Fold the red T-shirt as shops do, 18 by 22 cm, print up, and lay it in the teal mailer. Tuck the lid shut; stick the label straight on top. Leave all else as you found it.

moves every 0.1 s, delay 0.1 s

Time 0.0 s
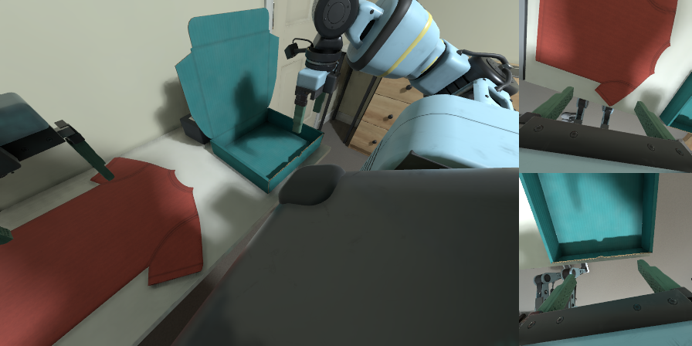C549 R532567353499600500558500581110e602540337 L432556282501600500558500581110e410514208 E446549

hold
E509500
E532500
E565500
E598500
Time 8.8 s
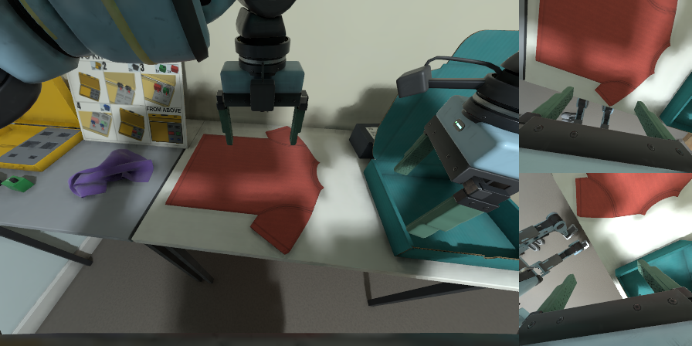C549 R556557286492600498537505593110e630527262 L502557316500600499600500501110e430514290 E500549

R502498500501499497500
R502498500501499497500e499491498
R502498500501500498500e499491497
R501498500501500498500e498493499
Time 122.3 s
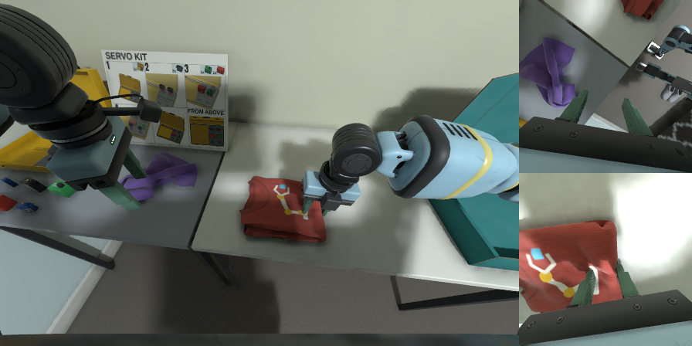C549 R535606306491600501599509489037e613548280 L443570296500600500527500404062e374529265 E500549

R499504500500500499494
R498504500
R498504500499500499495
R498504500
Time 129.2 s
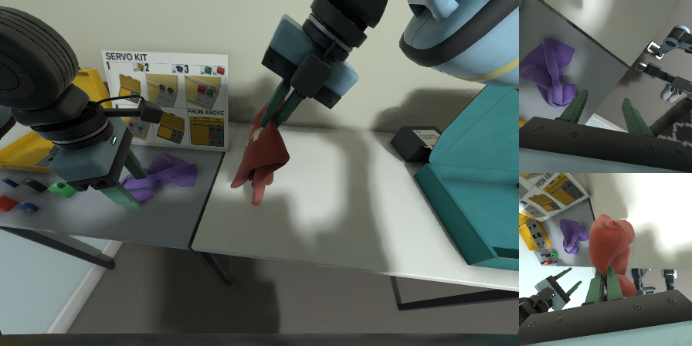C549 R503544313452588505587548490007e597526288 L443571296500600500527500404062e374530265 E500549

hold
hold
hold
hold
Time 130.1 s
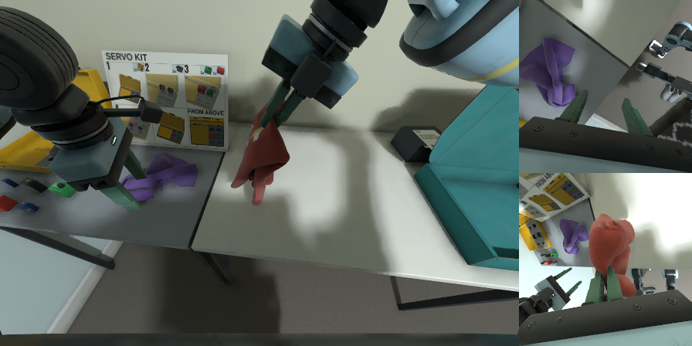C549 R503544313453588505587548490007e597526288 L443571296500600500527500404062e374530265 E500549

B500491499
B499488499
B499486498
B500484498
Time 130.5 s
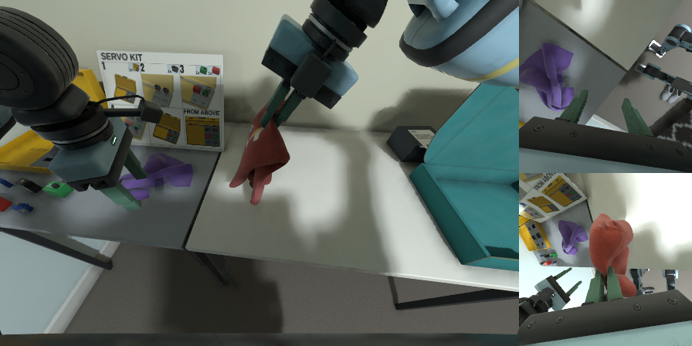C549 R503544313453588505587548490007e597526288 L443571296500600500527500404062e374530265 E500549

B500482498
B499479498
B499477497
B499475497
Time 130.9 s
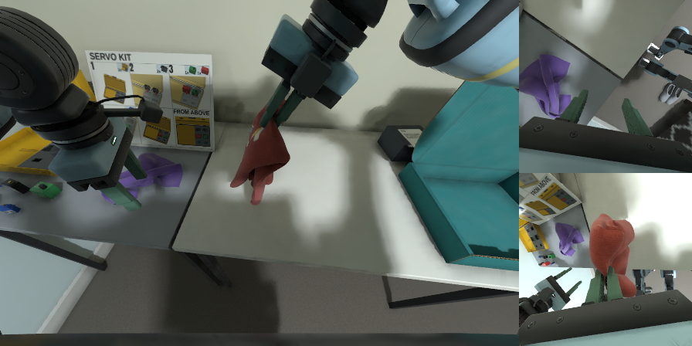C549 R503544313453588505587548490007e597526288 L443571296500600500527500404062e374530264 E500549

L500500500 B499474497
B499472497
B499470497
B499468496
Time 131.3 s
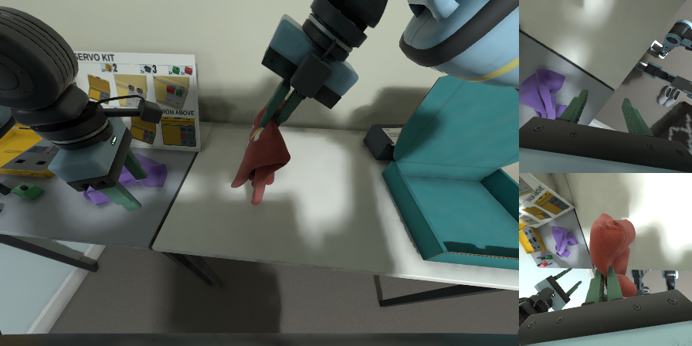C549 R503544313453588505587548490007e597526288 L443571296500600500527500404062e374530265 E500549

B499467496
B499466496
B499464496
B499463496
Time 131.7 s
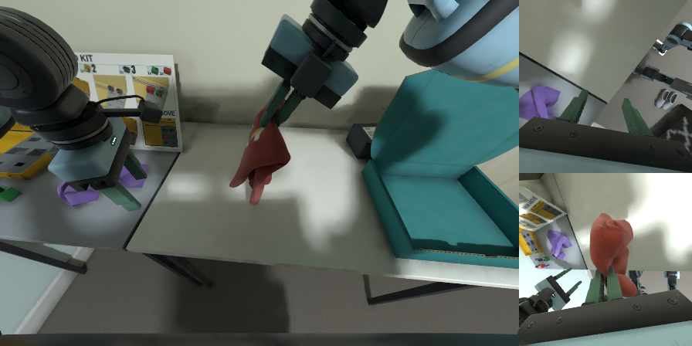C549 R503544313452588505587548490007e597526288 L443571296500600500527500404062e374530265 E500549

B499462496
B499461495
B499461495
B499461496
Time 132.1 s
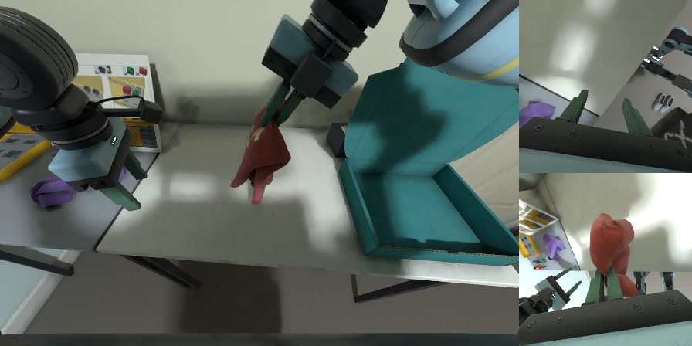C549 R503544313453588505587548490007e597526288 L443571296500600500527500404062e374530265 E500549

B499460496
B498460495
B498460495
B499460496
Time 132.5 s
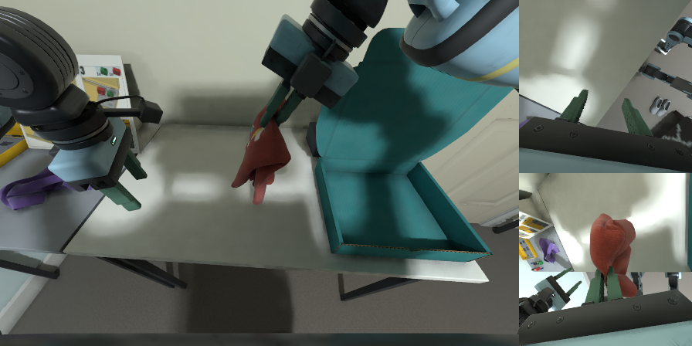C549 R503544313452588505587548490007e597526288 L443571296500600500527500404062e374530265 E500549

B499460496
B499461495
B499462495
B499462496
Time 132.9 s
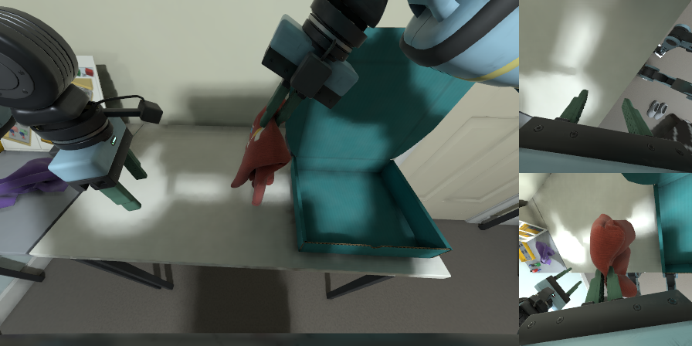C549 R503544313452588505587548490007e596526288 L443571296500600500527500404062e374530265 E500549

B499463496
B498464496
B498466496
B499467496
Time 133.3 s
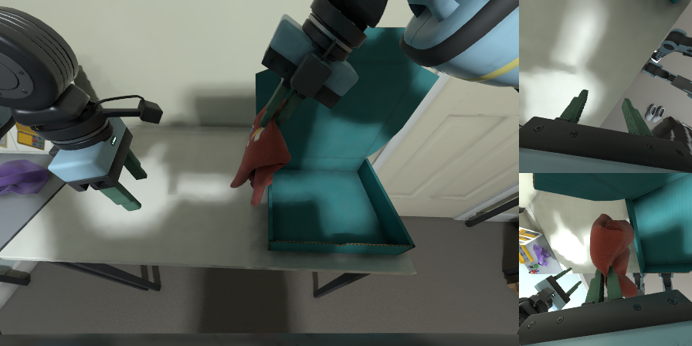C549 R503544313452588505587548490007e597526288 L443571296500600500527500404062e374530264 E500549

B499468496
B499470497
B499472497
B500474497
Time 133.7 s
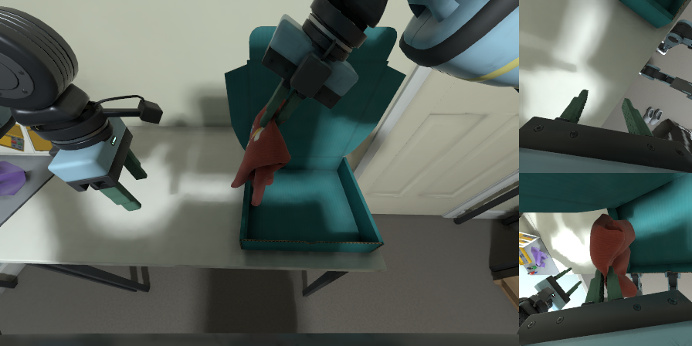C549 R503544313452588505587548490007e597526288 L443571296500600500527500404062e374530264 E500549

B500475497
B499477497
B499479498
B499482498
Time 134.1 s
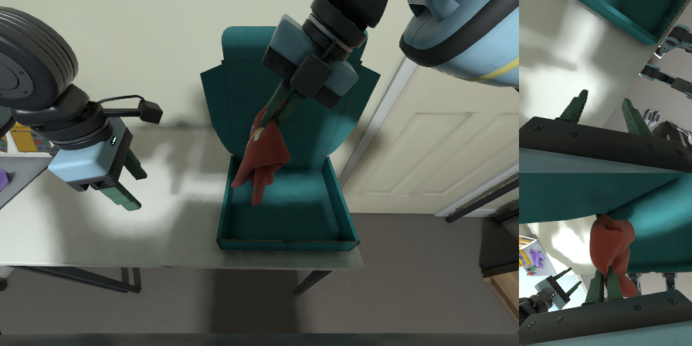C549 R503544313452588505587548490007e597526288 L443571296500600500527500404062e374530264 E500549

B500484498
B500486498
B500489499
B499491499
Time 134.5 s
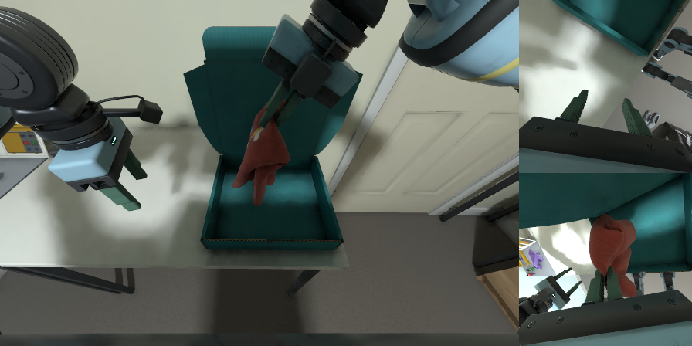C549 R503544313452588505587548490007e597526288 L443571296500600500527500404062e374530265 E500549

B500493499
hold
B500499500
hold
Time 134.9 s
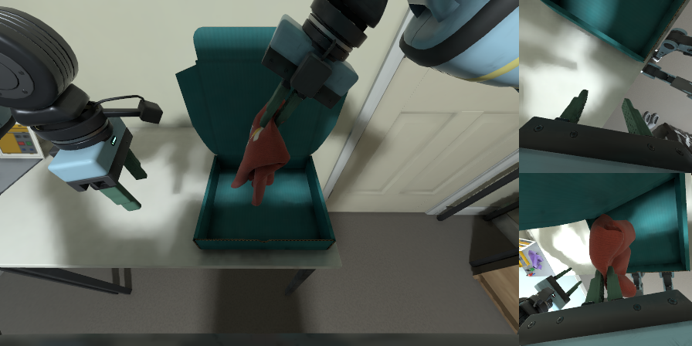C549 R503544313452588506587548490007e596526288 L443571296500600500527500404062e373530265 E500549

hold
hold
hold
hold
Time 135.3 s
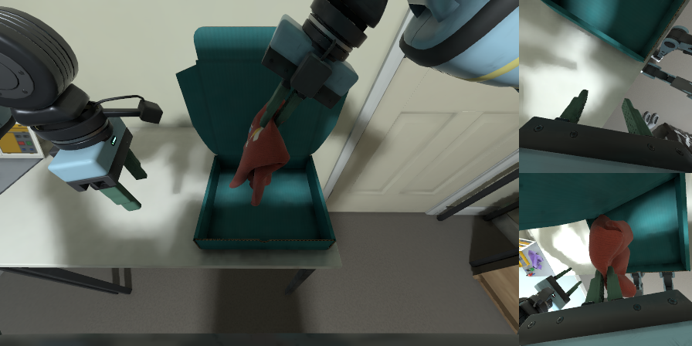C549 R503544313452588505587548490007e597526288 L443571296500600500527500404062e374530265 E500549

hold
hold
hold
hold
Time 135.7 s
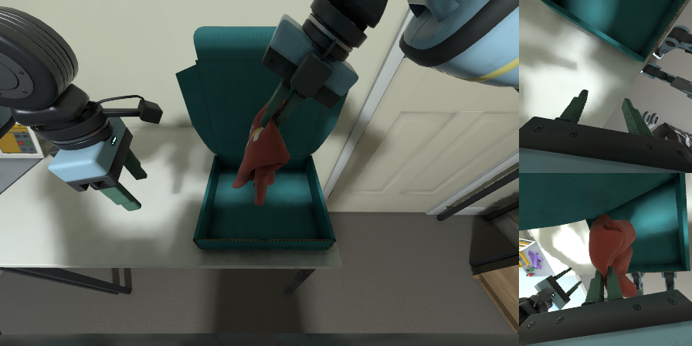C549 R503544313452588505587548490007e597526288 L443571296500600500527500404062e374530265 E500549

hold
hold
hold
hold
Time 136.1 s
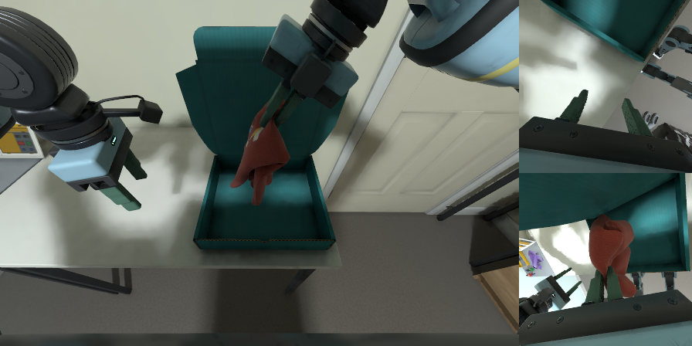C549 R503544313452588505587548490007e597526288 L443571296500600500527500404062e374530265 E500549

hold
hold
hold
R498502500
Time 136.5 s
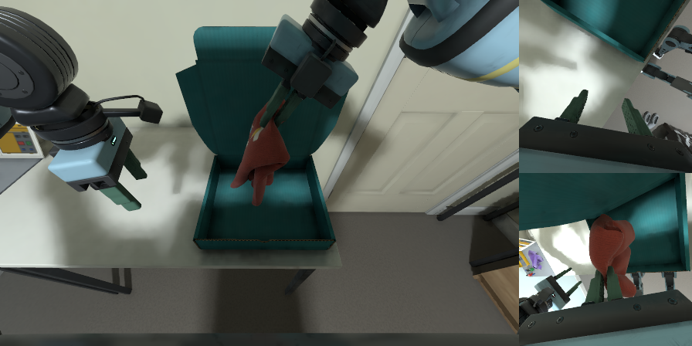C549 R503544313452588505587548490007e597526288 L443571296500600500527500404062e374530265 E500549

R495504500500499501500
R492508501500497503500
R490512502500496504500
R489516502501495504500
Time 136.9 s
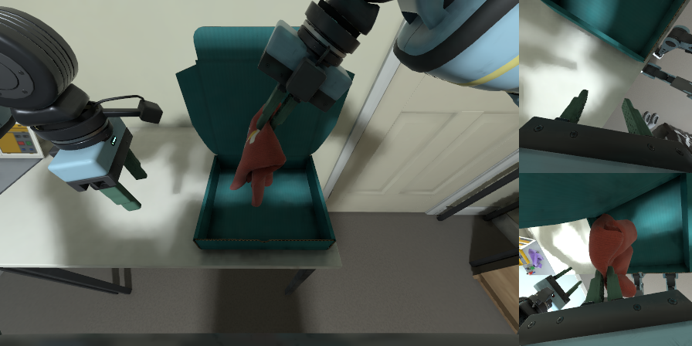C549 R501546313451587504586550492007e596528289 L443571296500600500527500404062e374530265 E500549

R490517501501495504500
R492518500500495505500
R495518501500495505500
R500519501500497506500
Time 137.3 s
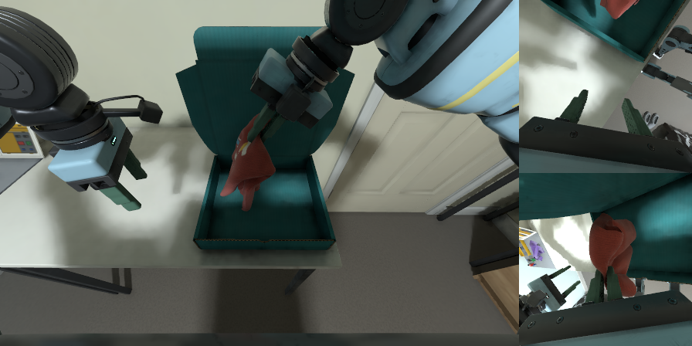C549 R497553314445584501584555498007e595535290 L443571296500600500527500404062e374530265 E500549

R503519501500499506500
R506519501500500506500
R507518501500500506500
R509518500500500505500e514513492
